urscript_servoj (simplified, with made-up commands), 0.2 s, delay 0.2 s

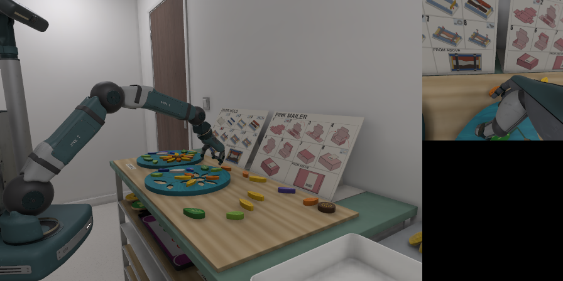R joints -43 37 73 41 56, 544 493 62, -27 43 -86, 95 -3 -31, 44, tips 15 6 125, 15 87 126, 6 44 74. Torso joints 482. Base. Camera 551 -696 362, -1 98 -17, 100 0 -3
servoj([-0.7419, 0.6457, 1.2658, 0.7191, 0.9780])
rq_move(137)
set_thumb([0.015, 0.006, 0.125])
set_index([0.015, 0.087, 0.126])
set_middle([0.006, 0.044, 0.074])
set_torso([0.482])
set_base([0.000, 0.000, 0.0000])

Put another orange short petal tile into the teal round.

servoj([-0.7447, 0.6235, 1.3446, 0.6261, 0.9891])
rq_move(122)
set_thumb([0.015, 0.002, 0.125])
set_index([0.015, 0.091, 0.126])
set_base([0.000, 0.000, -0.0005])
